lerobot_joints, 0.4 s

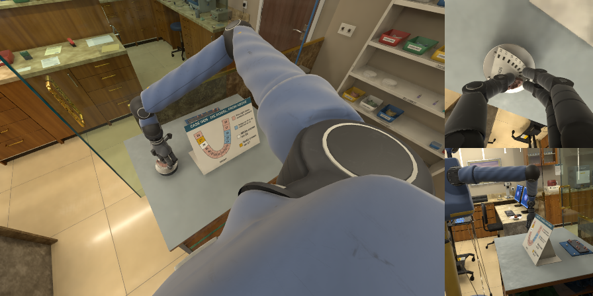R joints 88 39 -115 108 -65 -9 -36, 674 -202 956, -1 1 -100, -97 -24 1, 14, tips 0 -19 176, 15 15 177, -15 19 178. Torso joints 921. Base. Head -45 52. Camera 111 -60 1729, 43 -43 -79, -71 -71 0
{"j1.pos": 88.1, "j2.pos": 39.0, "j3.pos": -114.7, "j4.pos": 108.1, "j5.pos": -65.4, "j6.pos": -8.7, "j7.pos": -36.3, "grip.pos": 9, "thumb_x.pos": 0.0, "thumb_y.pos": -18.9, "thumb_z.pos": 176.1, "index_x.pos": 15.2, "index_y.pos": 15.4, "index_z.pos": 176.6, "middle_x.pos": -15.2, "middle_y.pos": 19.1, "middle_z.pos": 178.4, "t1.pos": 920.9, "forward.pos": 0.0, "left.pos": 0.0, "turn_left.pos": 0.0, "pan.pos": -45.1, "tilt.pos": 51.9}

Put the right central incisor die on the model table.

{"j1.pos": 88.5, "j2.pos": 39.1, "j3.pos": -114.5, "j4.pos": 108.3, "j5.pos": -65.7, "j6.pos": -8.5, "j7.pos": -36.2, "grip.pos": 11, "thumb_x.pos": 0.0, "thumb_y.pos": -20.0, "thumb_z.pos": 176.2, "index_x.pos": 15.2, "index_y.pos": 19.0, "index_z.pos": 177.7, "middle_x.pos": -15.2, "middle_y.pos": 19.5, "middle_z.pos": 178.4, "t1.pos": 921.0, "forward.pos": 0.0, "left.pos": 0.0, "turn_left.pos": 0.0, "pan.pos": -45.0, "tilt.pos": 51.9}
